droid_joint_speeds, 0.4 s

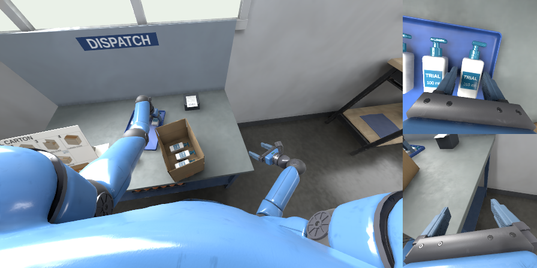R joints 36 -4 100 54 -82 103, 491 -291 68, 63 53 -57, 65 -76 0, 94. L joints 19 44 38 3 -71 162, 681 409 27, 19 1 -98, 3 -100 0, 57. Torso joints 655. Base. Camera 99 8 807, 53 6 -84, 11 -99 0

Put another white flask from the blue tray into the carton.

[0.00, 0.00, 0.00, 0.00, 0.00, 0.00, 0.00, 0.00, 0.00, 0.01, 0.00, -0.01, 0.00, 0.64, 0.000, 0.000, 0.000, 0.000]
